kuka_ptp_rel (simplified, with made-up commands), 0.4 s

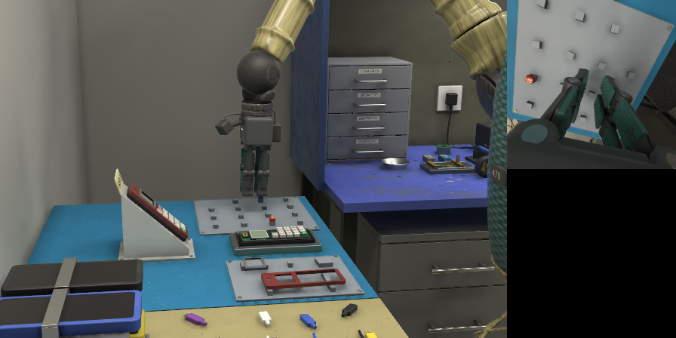R joints 152 22 10 126 -46 -34 35, 600 -252 55, 4 1 -100, 4 -100 -1, 21. Torso joints 525. Camera 754 1124 440, -11 -96 -25, -99 11 0

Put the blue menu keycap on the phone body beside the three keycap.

PTP_REL {A1 1.13, A2 3.86, A3 -4.64, A4 -0.24, A5 -3.08, A6 0.42, A7 -3.63}
SET_torso({t1 1.0})
